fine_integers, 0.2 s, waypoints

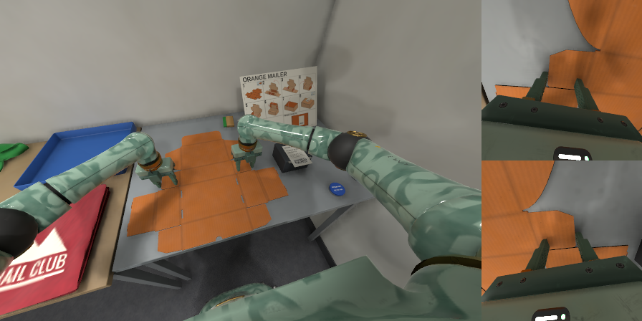R 558 -154 14, 1 4 -100, 7 -100 -4, 52. L 560 165 14, 2 -4 -100, -9 -100 4, 52. Base. Head -16 49. Camera 149 -21 549, 63 -18 -76, -27 -96 0
55790,-15445,1366,-30988,-1077,-130,5176,56021,16496,1371,30971,-1331,283,5192,0,0,0,-2722,8575

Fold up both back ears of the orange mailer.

55927,-15115,1070,-30914,-1186,-6,5009,56198,16061,1123,30820,-1529,173,5001,-1,-14,-3,-2720,8575
